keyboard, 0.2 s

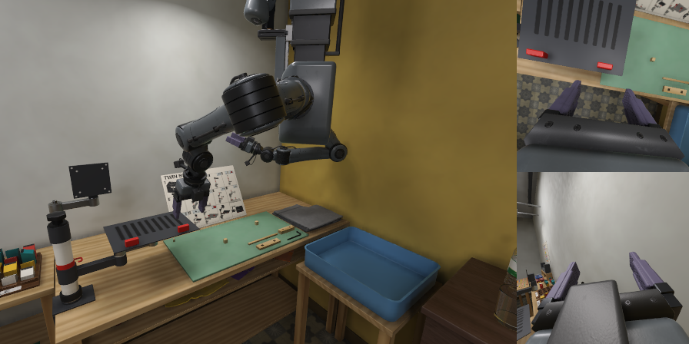R -135 182 1350, -91 -39 11, 14 -6 99, 94. L -220 353 802, -24 93 29, 79 1 61, 77. Base. Camera 1394, 1 26 97, 100 -2 0

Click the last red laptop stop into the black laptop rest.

L> d2 r5 s6 z17
